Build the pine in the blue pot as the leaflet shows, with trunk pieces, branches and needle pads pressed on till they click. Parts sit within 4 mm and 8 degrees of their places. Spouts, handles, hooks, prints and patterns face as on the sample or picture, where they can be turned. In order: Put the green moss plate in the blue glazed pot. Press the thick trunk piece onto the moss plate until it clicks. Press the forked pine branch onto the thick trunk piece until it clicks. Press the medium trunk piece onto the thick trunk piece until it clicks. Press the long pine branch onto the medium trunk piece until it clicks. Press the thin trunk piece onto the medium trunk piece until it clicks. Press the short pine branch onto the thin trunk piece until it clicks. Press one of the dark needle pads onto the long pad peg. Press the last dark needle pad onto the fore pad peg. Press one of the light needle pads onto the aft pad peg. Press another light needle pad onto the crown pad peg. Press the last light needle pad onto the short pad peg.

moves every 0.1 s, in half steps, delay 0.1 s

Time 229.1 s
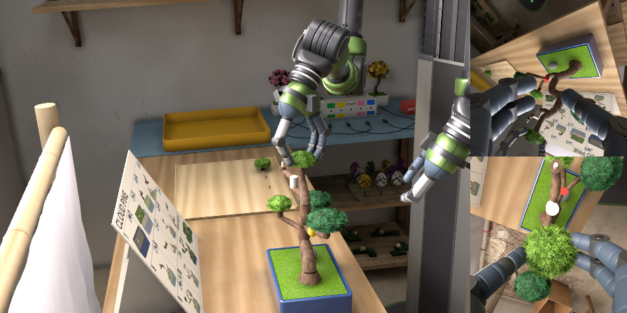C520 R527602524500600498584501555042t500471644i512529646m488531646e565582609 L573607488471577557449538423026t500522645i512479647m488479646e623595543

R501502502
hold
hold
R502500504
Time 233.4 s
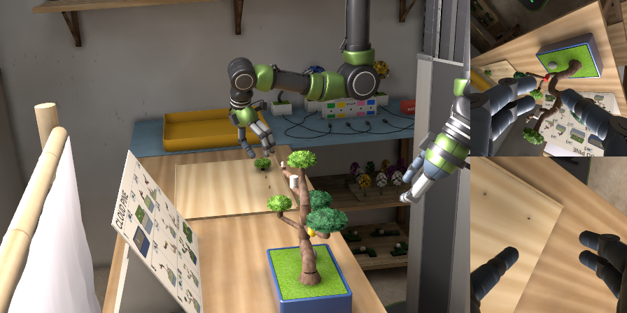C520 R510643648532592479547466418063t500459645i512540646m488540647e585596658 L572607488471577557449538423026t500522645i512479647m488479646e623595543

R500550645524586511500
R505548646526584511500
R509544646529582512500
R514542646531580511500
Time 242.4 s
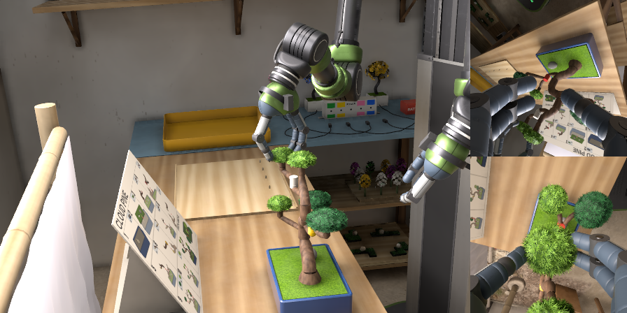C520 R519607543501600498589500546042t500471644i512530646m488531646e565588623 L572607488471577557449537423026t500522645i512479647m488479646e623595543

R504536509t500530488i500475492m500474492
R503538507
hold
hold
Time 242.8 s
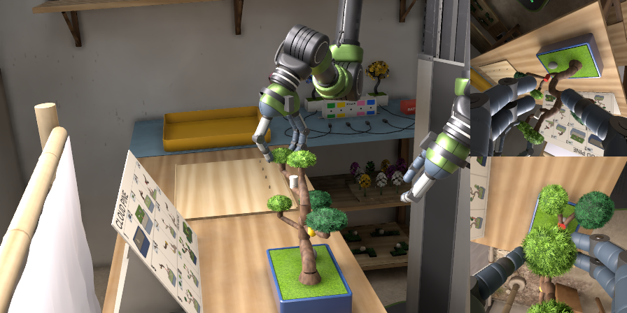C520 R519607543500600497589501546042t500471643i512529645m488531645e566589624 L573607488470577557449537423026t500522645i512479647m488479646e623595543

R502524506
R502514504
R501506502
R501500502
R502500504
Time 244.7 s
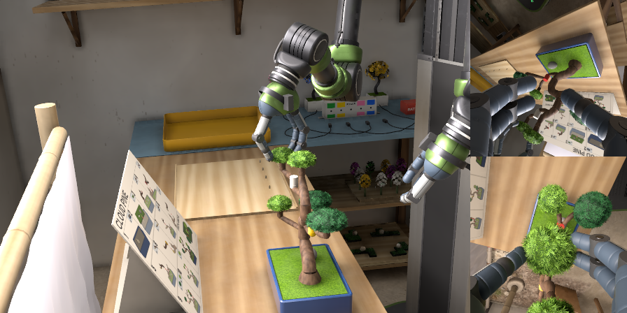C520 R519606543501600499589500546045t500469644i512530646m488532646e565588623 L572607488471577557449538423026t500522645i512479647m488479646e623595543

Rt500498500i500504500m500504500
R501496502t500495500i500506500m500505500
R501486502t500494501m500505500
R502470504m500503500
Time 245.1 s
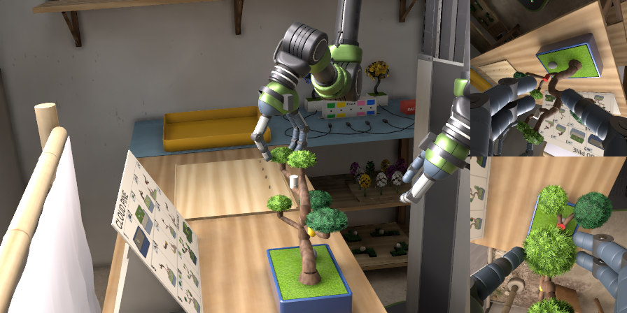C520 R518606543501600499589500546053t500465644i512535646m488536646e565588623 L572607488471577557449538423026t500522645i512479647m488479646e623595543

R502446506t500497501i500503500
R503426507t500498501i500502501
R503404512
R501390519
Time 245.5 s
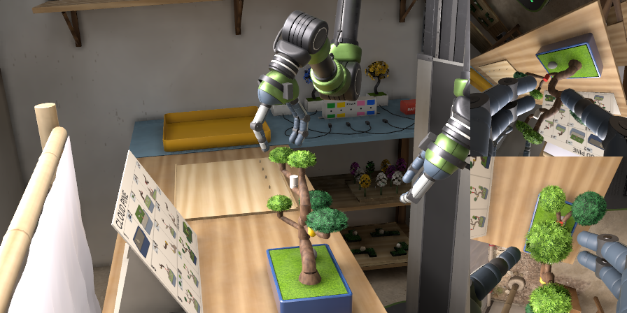C520 R519597544501600499589500546060t500461645i512538646m488538646e563586619 L572607488471577557449538423026t500522645i512479647m488479646e623595543

R501390523
R503406523
R503438518
hold
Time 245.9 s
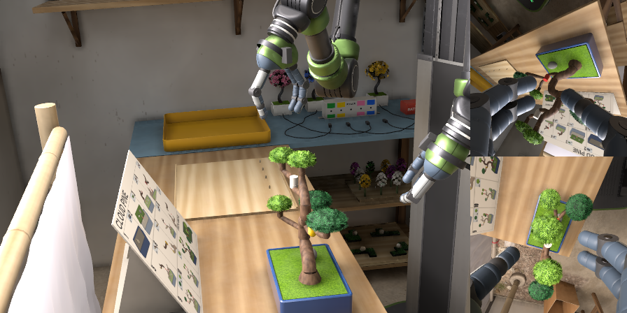C520 R519579547501600498589500546061t500461646i512539647m488538646e560582612 L572607488471577557449538423026t500522645i512479647m488479646e623595543

hold
hold
hold
hold
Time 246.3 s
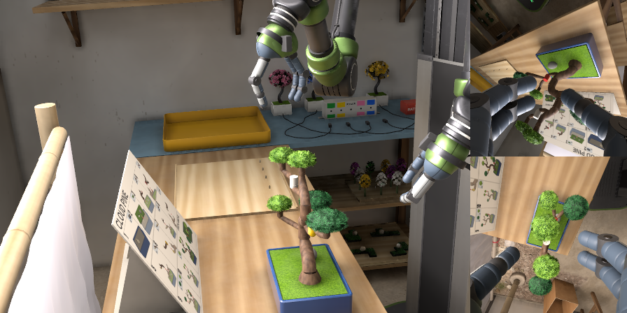C520 R519577547501600499589500546061t500461646i512539647m488538646e560582612 L572607488471577557449538423026t500522645i512479647m488479646e623595543

hold
hold
hold
hold
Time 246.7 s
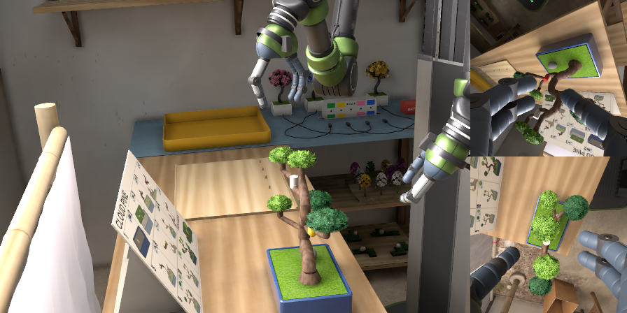C520 R519577547501600499589500546061t500461646i512539647m488538646e560582612 L572607488471577557449538423026t500522645i512479647m488479646e623595543

hold
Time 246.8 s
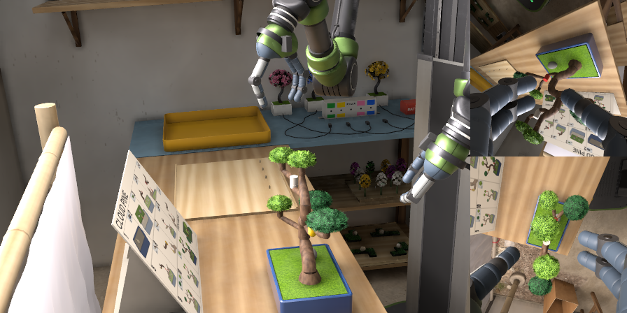C520 R519577547501600499589500546061t500461646i512539647m488538646e560582612 L572607488471577557449538423026t500522645i512479647m488479646e623595543

hold
R502498504
done
